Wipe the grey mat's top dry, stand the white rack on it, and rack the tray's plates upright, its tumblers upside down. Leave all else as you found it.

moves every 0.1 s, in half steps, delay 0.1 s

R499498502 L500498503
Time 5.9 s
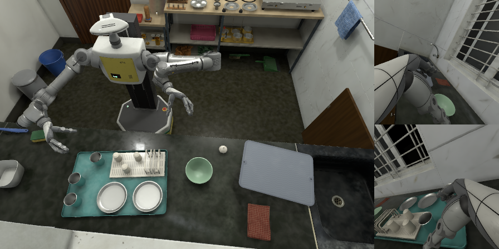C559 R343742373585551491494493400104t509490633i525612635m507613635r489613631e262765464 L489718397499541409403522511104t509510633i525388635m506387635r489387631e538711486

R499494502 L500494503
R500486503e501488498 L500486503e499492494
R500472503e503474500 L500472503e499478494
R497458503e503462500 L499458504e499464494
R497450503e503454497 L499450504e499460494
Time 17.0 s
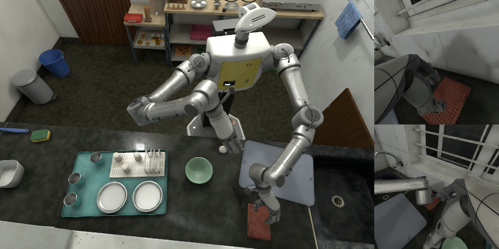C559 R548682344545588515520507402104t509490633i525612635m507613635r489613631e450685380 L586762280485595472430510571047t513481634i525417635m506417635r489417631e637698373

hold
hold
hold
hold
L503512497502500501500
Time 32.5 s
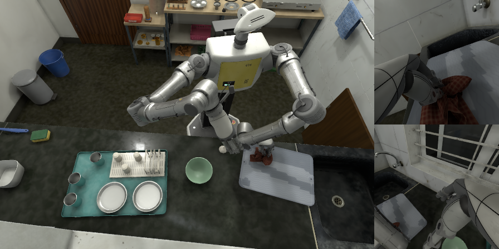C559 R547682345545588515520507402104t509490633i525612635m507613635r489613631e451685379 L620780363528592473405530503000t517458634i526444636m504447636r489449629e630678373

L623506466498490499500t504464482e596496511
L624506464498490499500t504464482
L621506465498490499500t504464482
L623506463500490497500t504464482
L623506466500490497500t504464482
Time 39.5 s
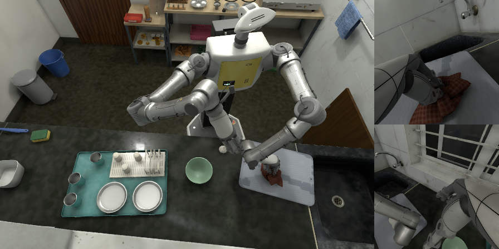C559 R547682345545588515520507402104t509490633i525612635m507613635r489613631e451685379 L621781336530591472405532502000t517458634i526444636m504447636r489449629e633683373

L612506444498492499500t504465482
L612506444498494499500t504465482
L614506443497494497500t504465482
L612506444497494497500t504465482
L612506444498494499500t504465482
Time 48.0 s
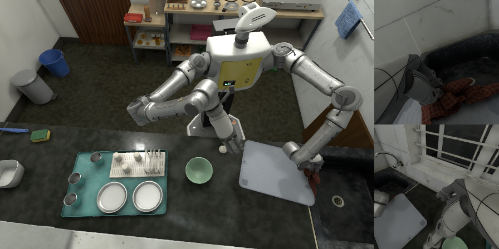C559 R548682345545588515520507402104t509490633i525612635m507613635r489613631e450685380 L679781342534591474406532488000t517458634i526443636m504447636r489449629e673676384

L524504594t504465482e558510534
L474502577502500501500t504465482e516514508
L425504563503502503500t504465482e472516480
L397506553504506501500t504465482e448526466
L405506544504506501500t504465482e453526469
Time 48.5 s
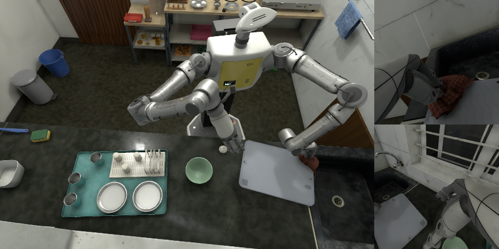C559 R548682345545588515520507402104t509490633i525612635m507613635r489613631e450685380 L674781361533591476406531487000t517457634i526443637m504447636r489449629e680676388

L442506527t504465482e470516480
Lt504465482
Lt504465482
Lt504465482
Lt504465482
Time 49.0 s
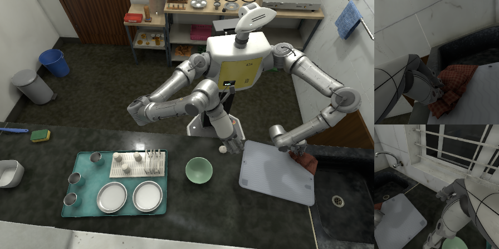C559 R548682345545588515520507402104t509490633i525612635m507613635r489613631e450685379 L664781365533591476405531490000t517457634i526443636m504447636r489449629e674678384

L497506497t504465482
L490506461502502501500t504465482
L483506422500504500500t504465482
L481506397497504500500t504465482
L480506391497504500500t504465482
L482506390496504499500t504465482
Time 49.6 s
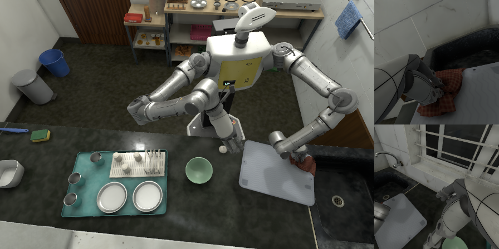C559 R548682345545588515520507402104t509490633i525612635m507613635r489613631e450685379 L661781353533591476406532491000t517457634i526443636m504447636r489449629e669679382

L482506392496504499500t504465482
L482506392496504499500t504465482
L488506397t504465482
L519506420t504465482
L554506446497500500500t504465482
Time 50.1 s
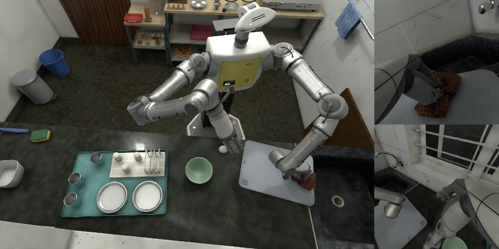C559 R548682345545588515520507402104t509490633i525612635m507613635r489613631e450685379 L657781325534590474406533492000t517457634i526443636m504447636r489449629e659684377

L577506462496498499500t504465482
L572506471t504465482
L515506491t504465482
L451506512500504500500t504465482
L409506524500506500500t504465482
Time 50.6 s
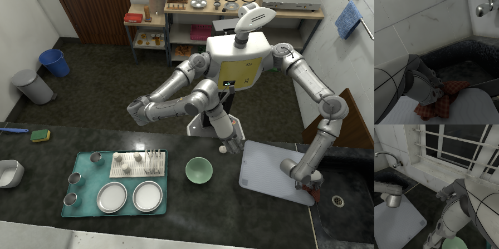C559 R548682345545588515520507402104t509490633i525612635m507613635r489613631e450685379 L669781316535590473406533491000t517457634i526443636m504447636r489449629e661685378

L395504525502506501500t504465482
L388506520502508501500t504465482
L383506513502508501500t504465482
L380504511500508503500t504465482
L379506510500508503500t504465482
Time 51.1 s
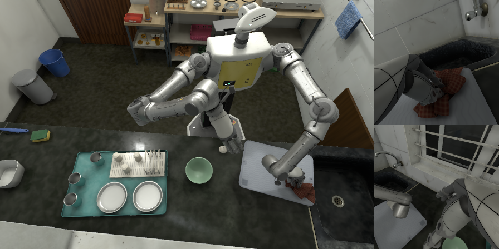C559 R548682345545588515520507402104t509490633i525612635m507613635r489613631e450685379 L644781320533590472406534496000t517457634i526443637m504446636r489449629e648686374

L382506509502508501500t504465482
L382506509502508501500t504465482
L380506508500508503500t504465482
L379506510500508503500t504465482
L379506510500510503500t504465482
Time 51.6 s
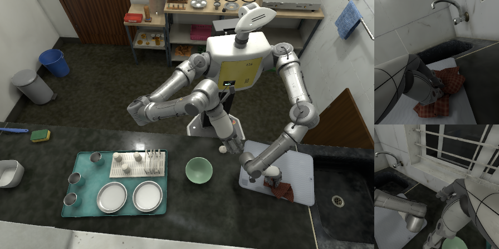C559 R548682345545588515520507402104t509490633i525612635m507613635r489613631e450685379 L614781321532590470406534502000t517457634i526443637m504446636r489449629e628690372

L382506512500510500500t504465482
L383506521499508502500t504465482
L382506528500508503500t504465482e418532521
L383506533500510503500t504465482e430548523
L399506532t504465482e439540525
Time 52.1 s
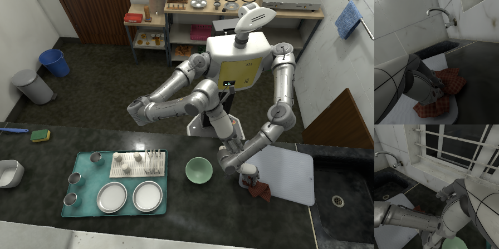C559 R548682345545588515520507402104t509490633i525612635m507613635r489613631e451685379 L584781323530590468406534508000t517457634i526443637m504446637r489449629e606695375

L471506510t504465482e481520508
L548506485500498503500t504465482
L598506469502494501500t504465482
L607506466500494500500t504465482
L575506478500496500500t504465482
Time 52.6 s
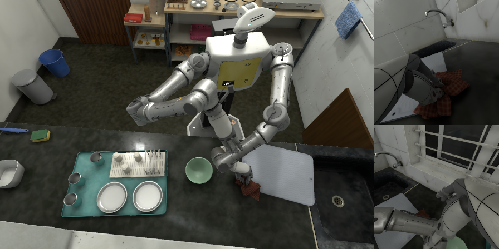C559 R547682345545588515520507402104t509490633i525612635m507613635r489613631e451685379 L581781324529590468406533509000t517458634i526443636m504447636r489449629e606698376

Lt504465482
Lt504465482
Lt504465482
L507502501t504465482
L507482501t504465482
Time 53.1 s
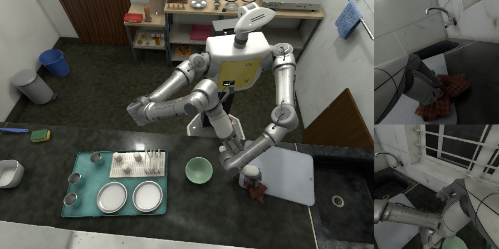C559 R547682345545588515520507402104t509490633i525612635m507613635r489613631e451685379 L590781321529590468406533507000t517458634i526443636m504447636r489449629e612697374

L506458499t504465482
L503428497499502502500t504465482
L502410488499504502500t504465482
L499416460497514507500t504465482
L498438429496522515500t504465482
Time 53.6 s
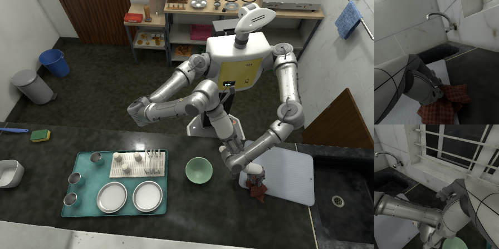C559 R548682344545588515520507402104t509490633i525612635m507613635r489613631e451685379 L591768319528590467406532509000t517458634i526443636m504447636r489449629e616687373

L500464408495528519500t504465482
L500484399492532519500t504465482
L499492396492534519500t504465482
L499494396491534521500t504465482
L501498398491534521500t504465482
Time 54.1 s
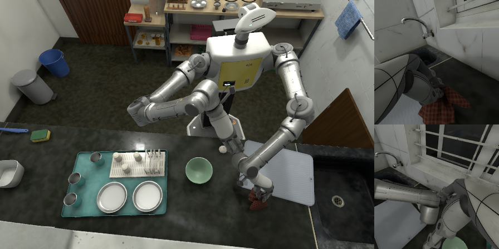C559 R548682344545588515520507402104t509490633i525612635m507613635r489613631e451685379 L589760296506591459407520530000t517458634i526443636m504447636r489449629e622681373

L500508405492532519500t504465482
L499526425493526515500t504465482
L500548449494518513500t504465482
L500560474495510509500t504465482
L502560491t504465482
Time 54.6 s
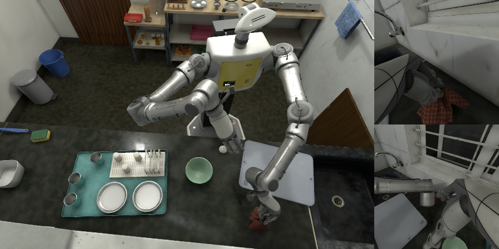C559 R548682344545588515520507402104t509490633i525612635m507613635r489613631e450685379 L588764273483588457414508551000t517458634i526443636m504447636r489449629e625690372

L502556501497502500500t504465482
L501548506t504465482
L502528504t504465482
Lt504465482
Lt504465482
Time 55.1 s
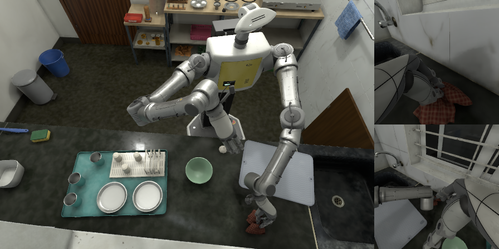C559 R548682344545588515520507402104t509490633i525612635m507613635r489613631e450685379 L588777272481588456415508553000t517458634i526443636m504447636r489449629e621700373

Lt504465482
Lt504465482
L502498504t504465482
Lt504465482
L502498507t504465482
Lt504465482
Lt504465482
Lt504465482
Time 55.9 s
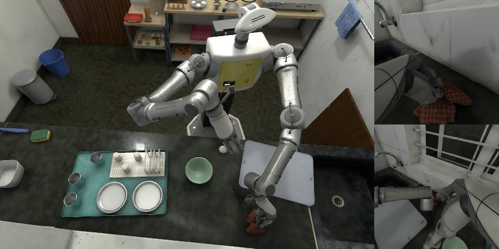C559 R548682344545588515520507402104t509490633i525612635m507613635r489613631e451685379 L588778272481588456415508553000t517458634i526443636m504447636r489449629e622699373

Lt504465482
L502486504t504465482
L503466503t504465482
L502450517501496498500t504465482
L502446545502488494500t504465482
L503458572504480488500t504465482
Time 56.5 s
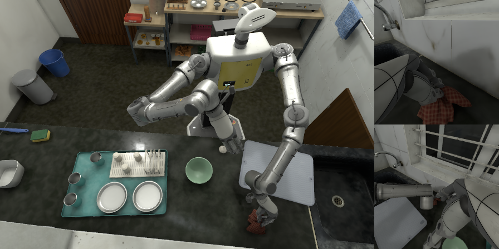C559 R548682344545588515520507402104t509490633i525612635m507613635r489613631e451685379 L588771274482588456414509551000t517458634i526443636m504447636r489449629e624695373

L502482592507474482500t504465482
L501500604508468481500t504465482
L503508608508468481500t504465482e473502501
L504508606508468481500t504465482e473510501
L504508606509468479500t504465482
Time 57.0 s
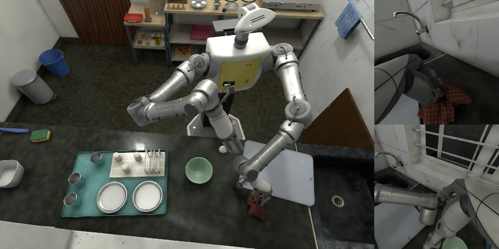C559 R547682344545588515520507402104t509490633i525612635m507613635r489613631e451685379 L589768298506591458407520530000t517458634i526443636m504447636r489449629e623686373

L502510602508468481500t504465482
L501522594507470482500t504465482
L502530571506478487500t504465482
L503540541505486491500t504465482
L502546520t504465482
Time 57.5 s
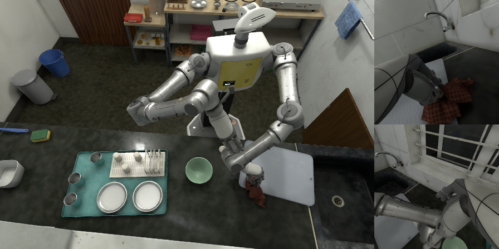C559 R547682345545588515520507402104t509490633i525612635m507613635r489613631e450685379 L590773320527590467406532509000t517458634i526443636m504447636r489449629e616690373

L502544510t504465482
L480532512500502500500t504465482
L443514523500504500500t504465482
L410508535500506500500t504465482e432530520
L396506539500508500500t504465482e426532525
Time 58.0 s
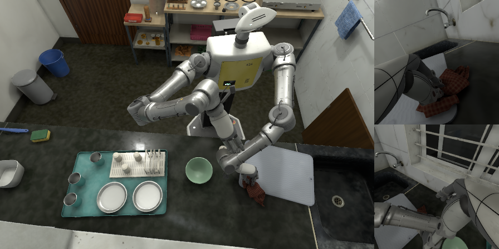C559 R548682345545588515520507402104t509490633i525612635m507613635r489613631e451685379 L583781324529590468406534509000t517457634i526443636m504446637r489448629e609698375

L437506524t504465482
L515506494500500503500t504465482
L575506471500494503500t504465482
L602506460500492503500t504465482
Lt504465482
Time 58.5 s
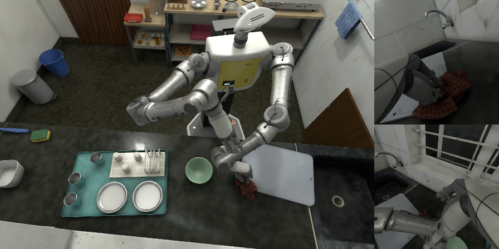C559 R547682345545588515520507402104t509490633i525612635m507613635r489613631e451685379 L581781324529590468406534510000t517458634i526443636m504447636r489449629e605700376

L491506505500502500500t504465482
L428506529498506499500t504465482
L399506539500508500500t504465482
L439506528t504466482
L519506502500498503500t504466482
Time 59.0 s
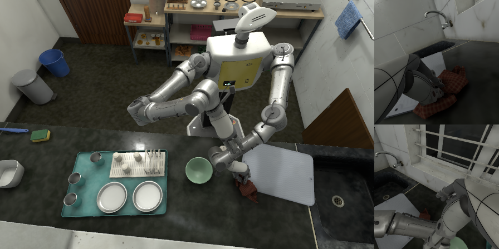C559 R548682345545588515520507402104t509490633i525612635m507613635r489613631e451685379 L573781326529590467407534511000t517457634i526443636m504446637r489449629e602700377

L586506483500494503500t504465482
L617506474499492502500t504465482
L597506479500494500500t504465482
L553506489t504465482
Lt504465482
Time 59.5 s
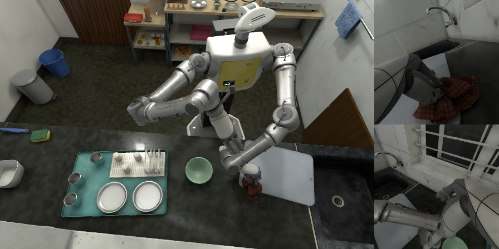C559 R548682345545588515520507402104t509490633i525612635m507613635r489613631e451685379 L591781322529590468406533507000t517458634i526443636m504447636r489449629e614698374

Lt504465482
Lt504465482
L507494501t504465482
L507472501t504465482
L505442497t504465482
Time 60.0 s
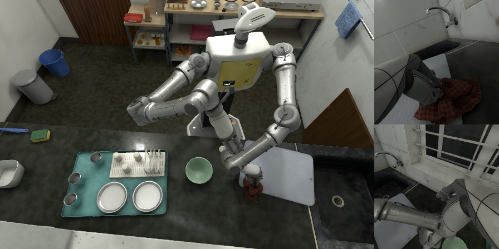C559 R548682344545588515520507402104t509490633i525612635m507613635r489613631e451685379 L592780322529590468406533507000t517458634i526443636m504447636r489449629e615697374

L501412493499502502500t504465482e521444494
L500410474498510506500t504465482e527442496
L500428443496518512500t504465482
L500454415495526516500t504465482
L501476400493530518500t504465482
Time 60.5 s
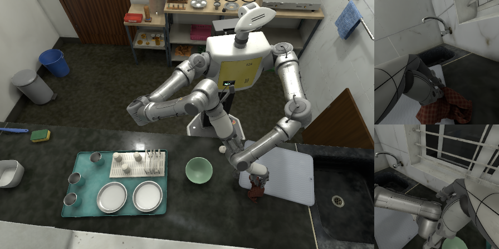C559 R548682345545588515520507402104t509490633i525612635m507613635r489613631e450685379 L592761313521591464405528515000t517458634i526443636m504447636r489449629e621684373

L501488395492534519500t504465482
L501494395491534521500t504465482
L501496395491534521500t504465482
L501500398491532521500t504465482
L502516412493528518500t504465482
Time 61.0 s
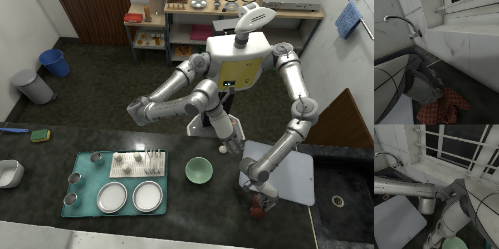C559 R548682344545588515520507402104t509490633i525612635m507613635r489613631e450685379 L590759285495590457410514541000t517458634i526443636m504447636r489449629e627683373

L502538434494522513500t504465482
L502554460495514509500t504465482
L501560483495508506500t504465482
L500558497t504465482
L502556504t504465482
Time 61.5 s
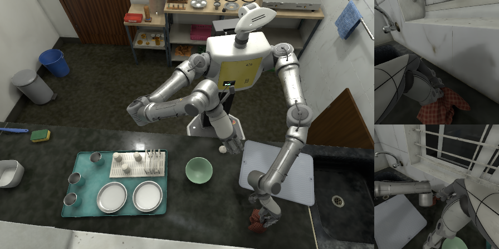C559 R548682344545588515520507402104t509490633i525612635m507613635r489613631e450685380 L590771272481588456415507553000t517458634i526443636m504447636r489449629e626694373

L503540505t504465482
L502518504t504465482
Lt504465482
Lt504465482
Lt504465482
L502498504t503470485i495518492m502511493
Lt500483494i498503499m502504497r500504497
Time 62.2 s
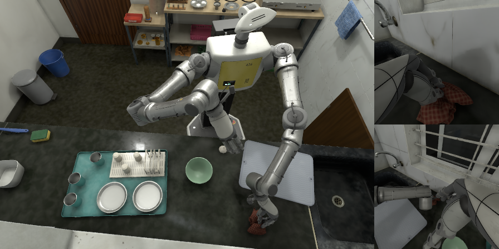C559 R548682345545588515520507402104t509490633i525612635m507613635r489613631e450685379 L590777272480587456415508553000t517458634i526443636m504447636r489449629e624700373

Lt496514503i501479503m502478503r500513482
Lt493540502i500452500m500459502r501514460
Lt492547501i501456499m500449499r501504452
L502498504t494538497i498472497r500494465
Li499486497
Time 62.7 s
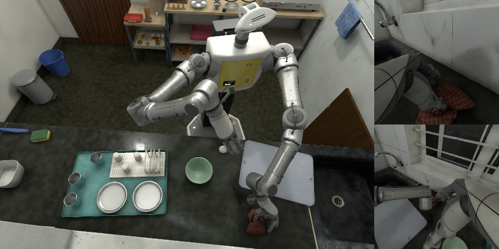C559 R548682344545588515520507402104t509490633i525612635m507613635r489613631e450685379 L590778272480587456415508553070t512490637i527402638m507407639r489464588e624700373

Lt499509498m500493498r500497495
hold
Li500497499
R499502502 L502492504t500499501i500499500m500501500
R484514497496506502500 L502476504t501496501i500503500m500505500
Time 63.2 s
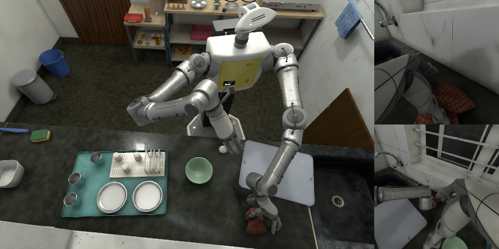C559 R548682344545588515520507402104t509490633i525612635m507613635r489613631e450685379 L590778272480587456415508553104t509509633i526390636m507387635r489457572e624700373

R465528495492516504500 L500454503t501492501i500507500m500509500
R445544491489524504500 L496432505500502497500t502490501i500510500m500510500
R430554487488530506500 L487418510501504493500t501493500i500510500m500511500
R423562484488534506500 L472422519503510484500i500510500m500511500
R421564482485536506500 L456434526503516477500t501497499i500510500m500511500
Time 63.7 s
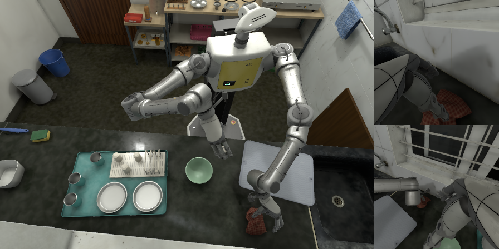C559 R537691341544590502504501400104t509490633i525612635m507613635r489613631e440687389 L589765273482588456416510554082t510498635i526400636m507400635r489457572e627691372

R421566482485534506500 L448452530503520471500t501494500i500503500m500505500
R423566484487534507500 L445464530503520471500t501491500i500504500m500504500
R424566482487534507500 L445470530503520471500t500499500i500500499m500501500
R426566481485536509500 L446472528503520471500t500493500i500506500m500507499r500500498
R424566482485536509500 L449474528501520473500t500501500i500501500m500501500r499500500
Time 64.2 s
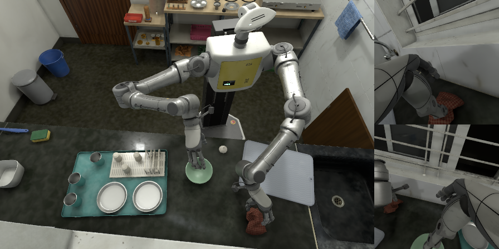C559 R516709334537590478474488404104t509490633i525612635m507613635r489613631e428687407 L576753279496592460431526567065t512491634i526410636m507410636r489457572e618681373

R424564482485534506500 L452476528502518476500t500498499i500501500
R427564482485534506500 L463480524501514480500t500499499i500501500m500499500r500500501
R433560484487532507500 L473486517501510486500t501485499i499508500m500507499r501500498
R446548487489526507500 L488490508t500499500i500499500m500499500r501500500
R462532490493520505500 L497496503501502498500t500501500i500497500m500498500
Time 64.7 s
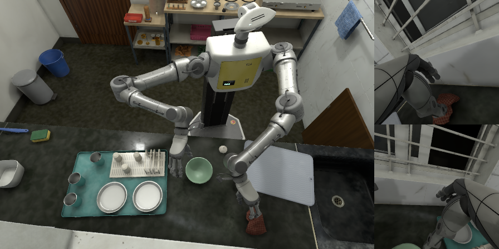C559 R496726328523588458448474419104t509490633i525612635m507613635r489613631e423689416 L565748285510592461447538576056t513486634i525414636m507414635r489457571e609677375

R483516496e500526497 Lr500500501
R497504500499504502500e501516496 L502498504500500500500
Re501508496
hold
L503498503
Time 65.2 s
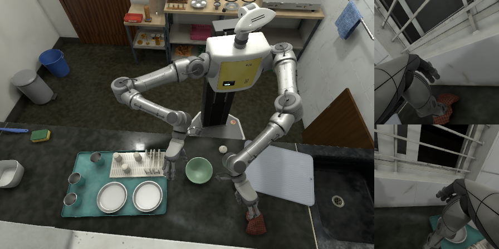C559 R490731326517587453441471424104t509490633i525612635m507613635r489613631e423693417 L564748285510592462449538577059t512487634i525411636m507412635r490457571e609677375

hold
hold
L503498503
hold
L503498503
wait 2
B499499499
B495495492
